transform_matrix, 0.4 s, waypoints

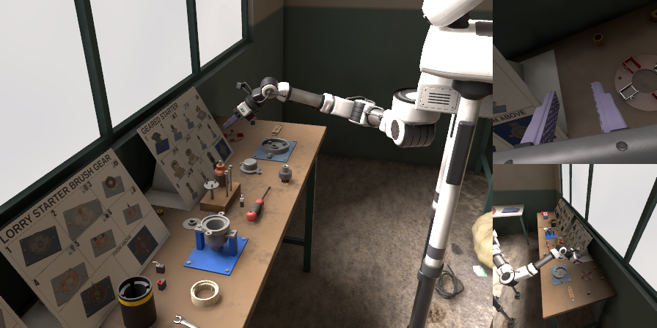R 923 -148 103, 71 15 -69, 6 -99 -15, 40. Base. Camera 187 1330 793, 36 -81 -47, -92 -40 -3
matrix: 0.702 0.060 0.709 0.923 -0.064 -0.987 0.147 -0.148 0.709 -0.149 -0.689 0.103; gripper: 0.040
base: 0.000 0.000 0.000

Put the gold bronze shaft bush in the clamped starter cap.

matrix: 0.599 0.090 0.795 1.039 0.058 -0.996 0.069 -0.183 0.798 0.005 -0.602 0.063
